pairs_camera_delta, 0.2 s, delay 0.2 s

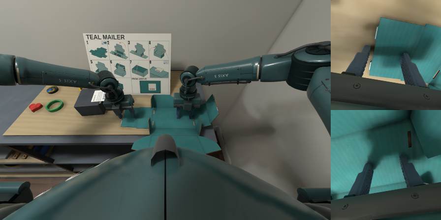R 91 28 595, 0 73 68, 100 2 -1, 50. L -185 27 597, 9 61 79, 100 -6 -7, 56. Base. Head 0 52. Camera 510, 0 -62 -79

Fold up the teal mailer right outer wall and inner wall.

R: position x=+0 y=+8 z=+10 rotation rx=-0.4 ry=-0.2 rz=+0.2 | L: position x=+11 y=-2 z=+4 rotation rx=-0.1 ry=+0.2 rz=+0.1 grip=+1 | base forward=+0 left=+0 turn_left=+0.0
